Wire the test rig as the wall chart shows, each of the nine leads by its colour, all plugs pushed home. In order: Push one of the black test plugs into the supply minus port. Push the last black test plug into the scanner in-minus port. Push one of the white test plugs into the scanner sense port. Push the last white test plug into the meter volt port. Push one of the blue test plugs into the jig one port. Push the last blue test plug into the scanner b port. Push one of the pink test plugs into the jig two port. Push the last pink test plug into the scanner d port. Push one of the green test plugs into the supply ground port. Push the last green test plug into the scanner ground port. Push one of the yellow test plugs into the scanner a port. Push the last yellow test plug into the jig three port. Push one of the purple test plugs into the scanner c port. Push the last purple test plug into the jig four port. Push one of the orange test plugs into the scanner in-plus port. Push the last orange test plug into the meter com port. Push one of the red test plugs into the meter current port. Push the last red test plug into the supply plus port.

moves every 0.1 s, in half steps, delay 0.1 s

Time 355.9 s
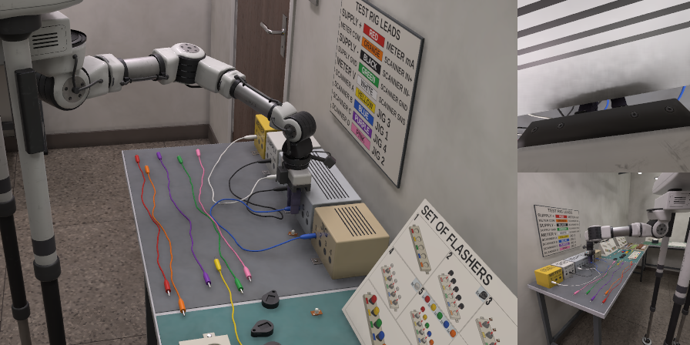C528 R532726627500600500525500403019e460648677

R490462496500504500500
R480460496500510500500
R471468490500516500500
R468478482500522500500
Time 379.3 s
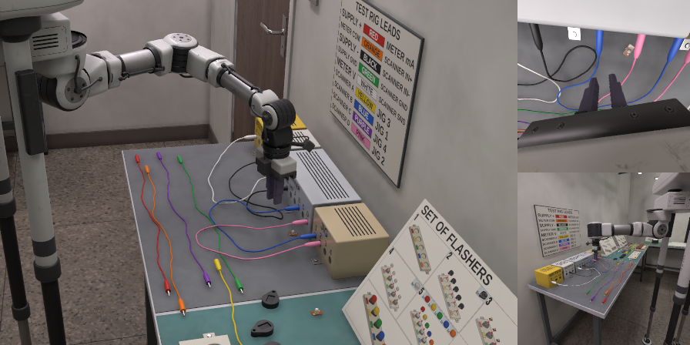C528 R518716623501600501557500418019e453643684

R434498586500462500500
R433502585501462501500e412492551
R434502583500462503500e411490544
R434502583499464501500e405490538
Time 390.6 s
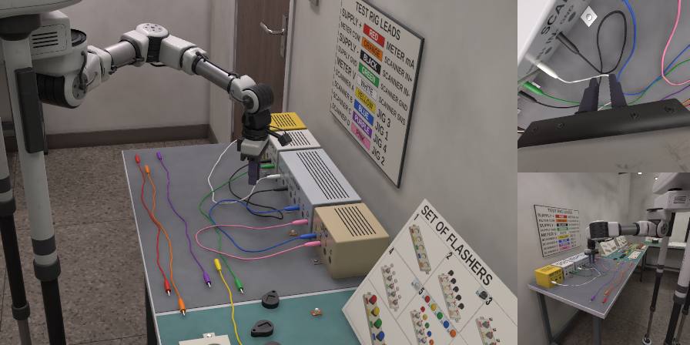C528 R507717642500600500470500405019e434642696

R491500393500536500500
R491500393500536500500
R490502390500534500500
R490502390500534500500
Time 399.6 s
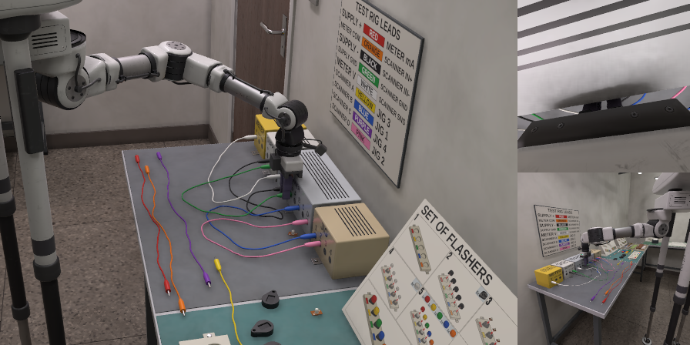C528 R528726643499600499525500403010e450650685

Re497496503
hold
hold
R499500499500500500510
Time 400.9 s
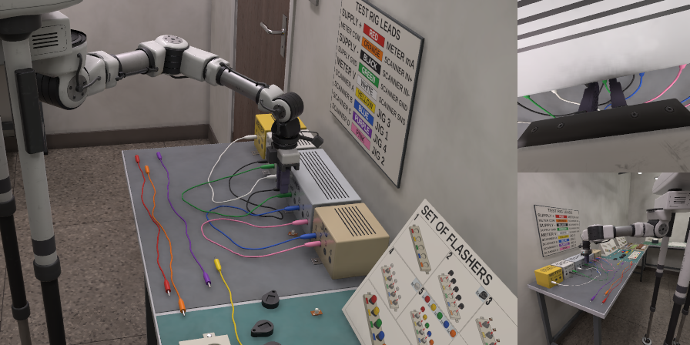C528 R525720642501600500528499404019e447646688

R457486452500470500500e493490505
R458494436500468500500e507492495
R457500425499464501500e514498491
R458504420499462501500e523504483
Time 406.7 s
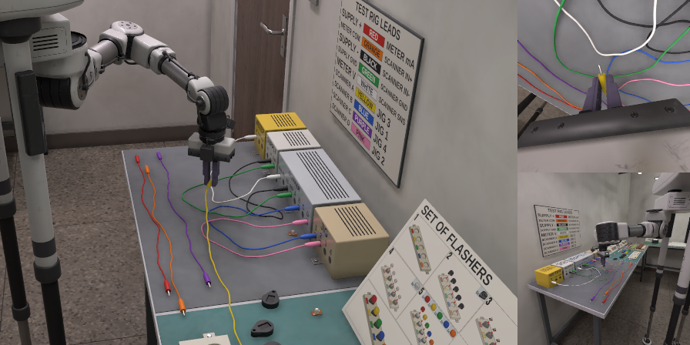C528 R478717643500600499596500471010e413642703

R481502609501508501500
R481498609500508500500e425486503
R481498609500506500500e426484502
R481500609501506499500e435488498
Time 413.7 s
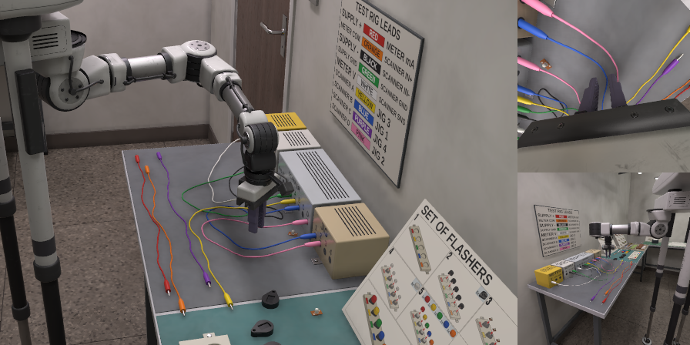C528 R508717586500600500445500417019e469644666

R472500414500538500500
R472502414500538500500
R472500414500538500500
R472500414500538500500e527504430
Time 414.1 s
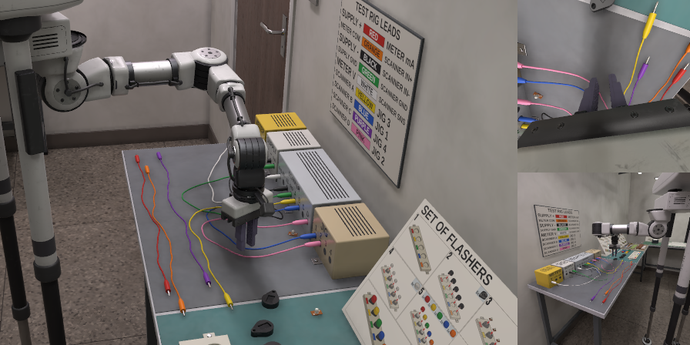C528 R503717570500600500426500433019e476644653

R472500417499536499500e524500428
R474502421499534499500e520498432
R479502433500530500500
R486500453500522500500
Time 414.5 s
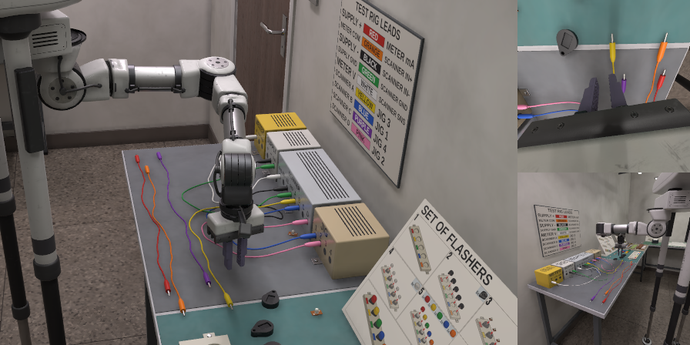C528 R496717550500600500409500458019e481644638

R493500472500512500500
R496500489
hold
hold
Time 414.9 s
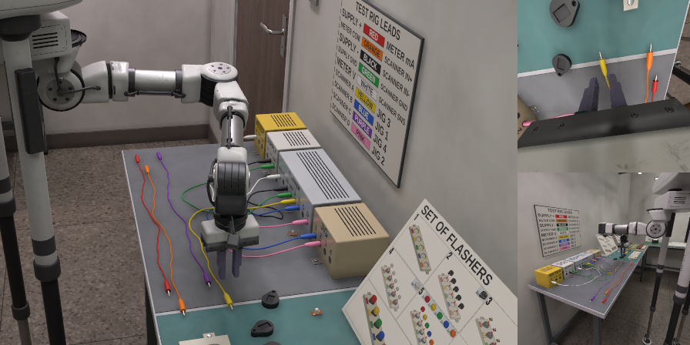C528 R494717543500600501405500468019e483645631

R500524500497500500500
R501548499
R501568499e498532496
R501570499e498530493
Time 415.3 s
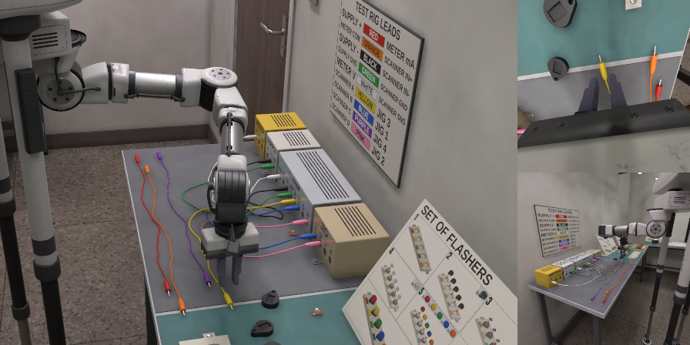C528 R494724543500600500405500468019e483648631

R500560500
R501540501
R500520500
hold
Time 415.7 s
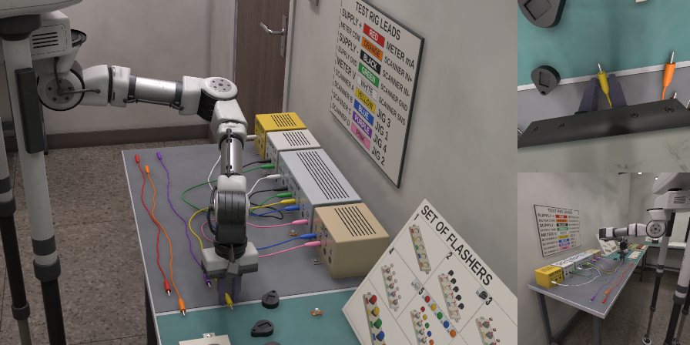C528 R495735543500600500405500468019e482654630

hold
R500504500499500501481
hold
hold
hold
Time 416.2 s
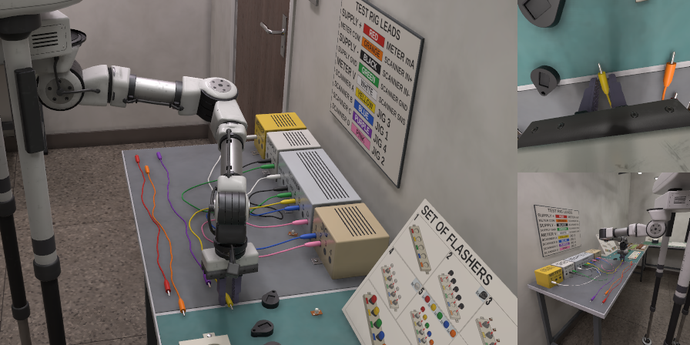C528 R495735543500600499405500468012e482654630

hold
hold
R496492499
R496470499
R504450504500494500500
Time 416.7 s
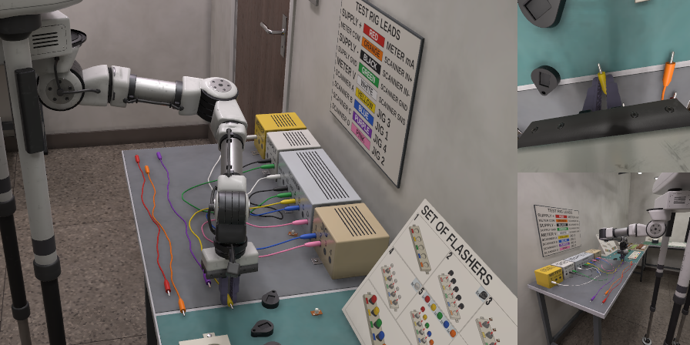C528 R494734543500600499405499468010e482654630

R512442511500488500500e502466510
R516452515500482500500
R521466519500478500500
R523478523500474500500
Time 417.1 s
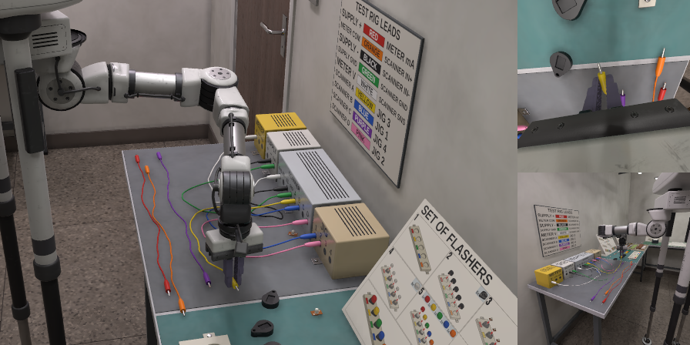C528 R497723545500600499409500459010e482648633

R530480526500468500500
R534482530501464501500
R536484532501462501500e496488520
R536488529500462500500
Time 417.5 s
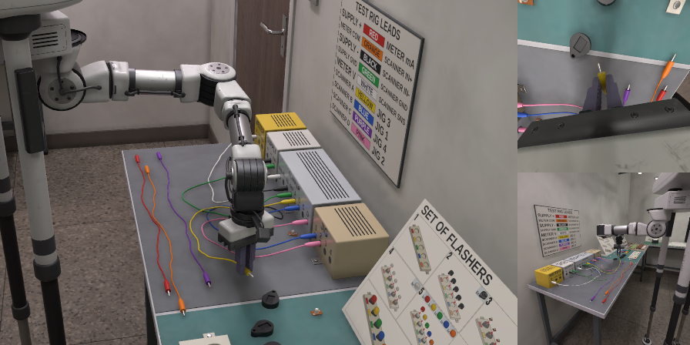C528 R503719551500600499421499439010e481647637

R536490529501462499500
R536494532500464500500
R536496532500464500500
R536500532500462500500e494498519
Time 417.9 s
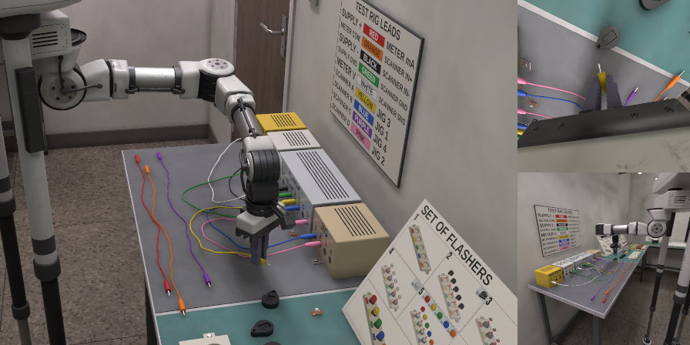C528 R511717557500600499441499420010e480646641

R534500530501462499500e497494513
R534500530500464500500e495498514
R534500530500464500500e495498514
R534500530500462500500
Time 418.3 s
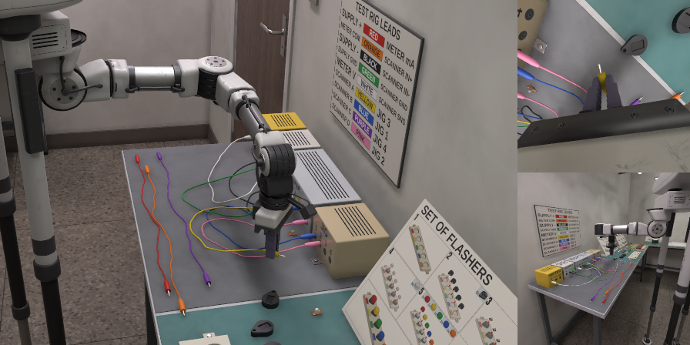C528 R518717564500600500465500406010e479646644

R534500530500462500500
R537498530500462500500
R536502532500464500500
R534508530500464500500
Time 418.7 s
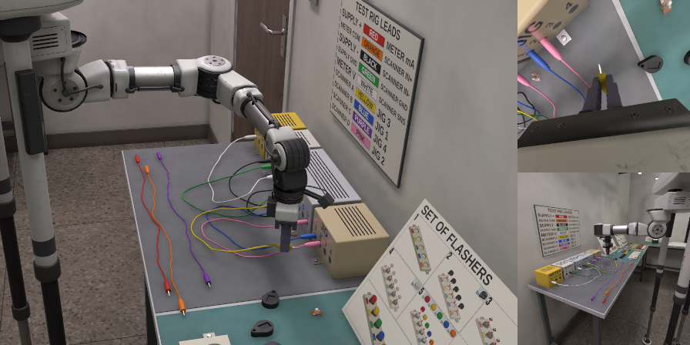C528 R526717570500600500492500400010e479646647

R533518526500462500500e499506501
R532530518500464500500
R530544511501470499500
R530542508500480500500
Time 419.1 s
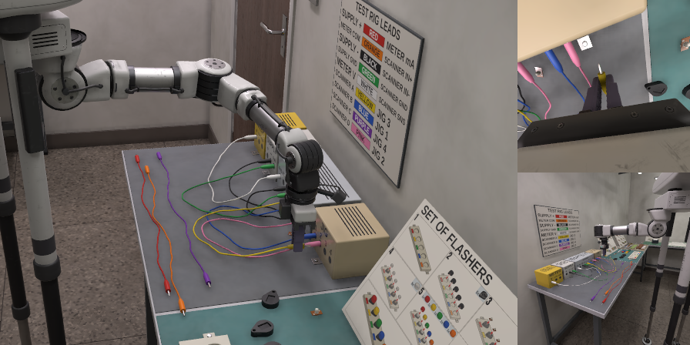C528 R532721575500600500516500401010e478648647

R530522508500490500500
R522506506
R510500501
R504500501
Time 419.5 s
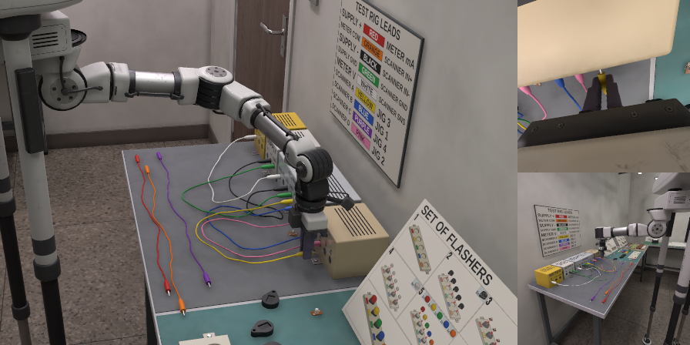C528 R538726577500600500525500403010e479652644

hold
hold
R506500502499500499500
R513500503
R517500505
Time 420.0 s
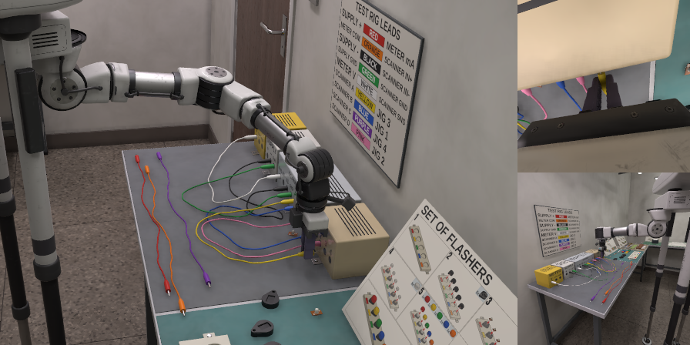C528 R538726577500600500525500403010e479652644

R517500505501500499500
R517500505
R520500504
R522500506e505492488
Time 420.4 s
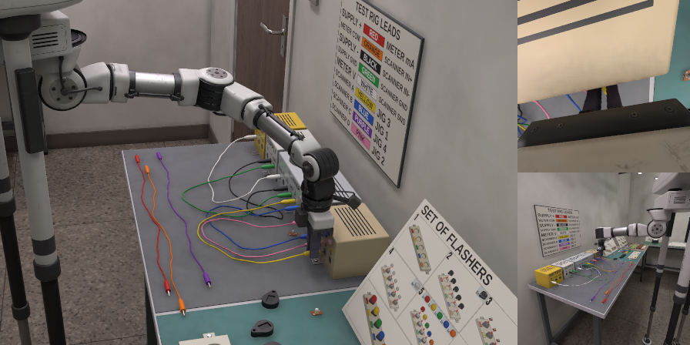C528 R542726578501600500525500403010e480652642

R524500506
R523500507
R522500506
R517500505
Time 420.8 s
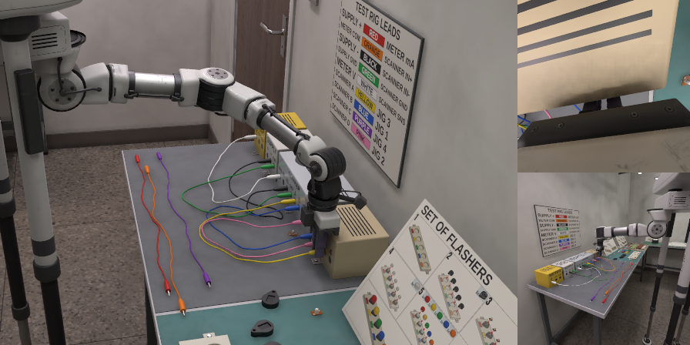C528 R545726579500600500525500403010e480651639

R516500503
R509500502
R500500500
R497500500
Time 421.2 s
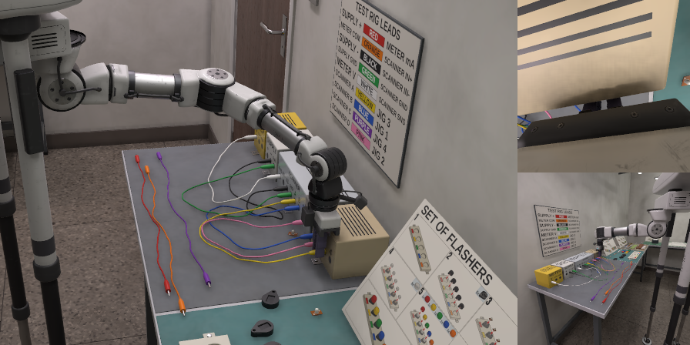C528 R545726579499600500525500403010e480651639

hold
hold
R497500500500500500510
R497500500500500500509
hold
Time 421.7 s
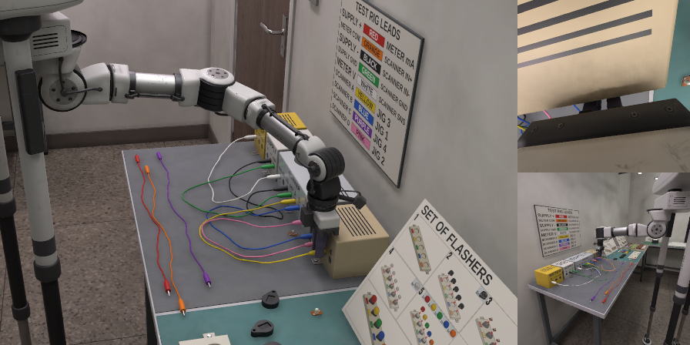C528 R545726579501600500525500403010e480651641

hold
hold
R500500500
R500496500
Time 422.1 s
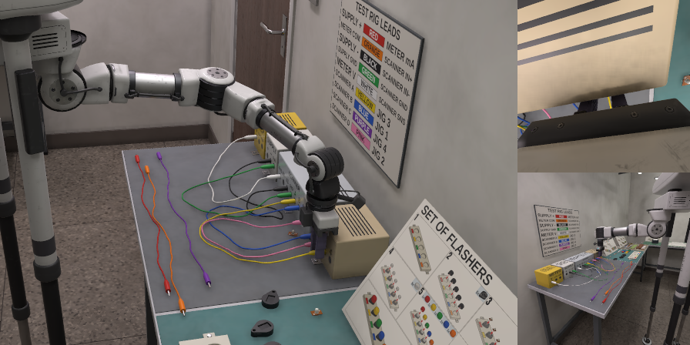C528 R544726579501600500525500403019e480651641

R496478499500498500500
R490460496500494500500
R479458497500490500500
R466468499500484500500
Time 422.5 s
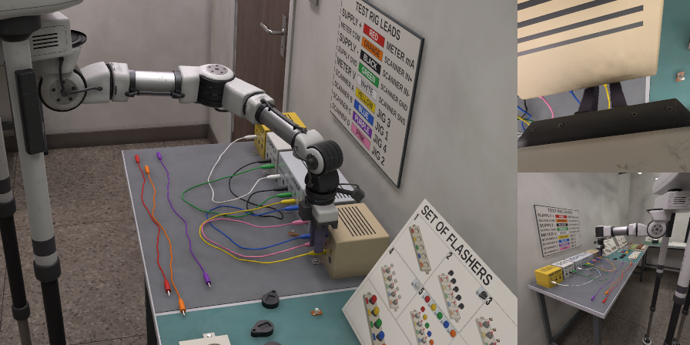C528 R543721578501600500528500404019e480649642

R450478520499476501500e483482549
R438486546499470501500e474484568
R431492569500468503500e461486586
R430500582501470501500e452496591
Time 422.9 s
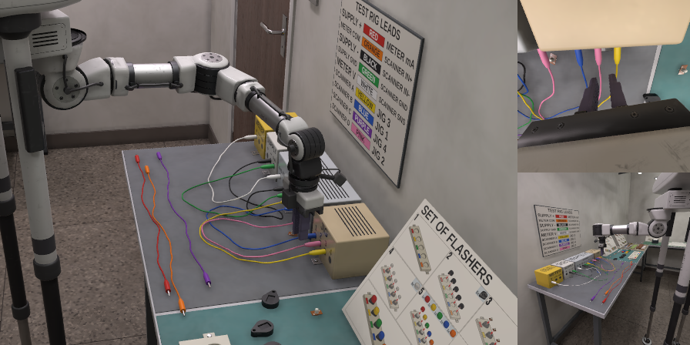C528 R532717584501600500545499410019e476646652

R432502589500472500500e441494597
R432502592499472501500e436496590
R432502592500470503500e432496586
R433498591500470503500e424490583
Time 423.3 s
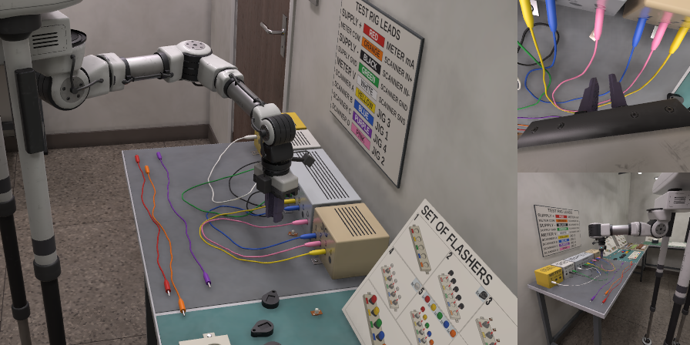C528 R517716603501600500562499422019e464645672

R430504591500472503500e420498576
R433498591500472500500e412494572
R432502589500472500500e409494567
R433502591501472501500e403492561
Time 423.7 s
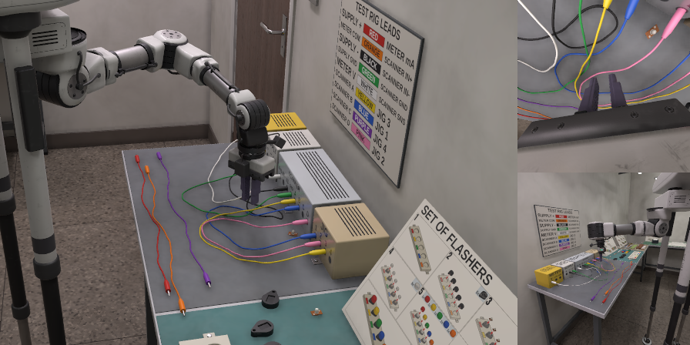C528 R503717622501600500578499437019e447643688

R432500592500470503500e398490554
R433498591499470501500e395488546
R430502588499472501500e392494541
R432502589501472501500e389492532
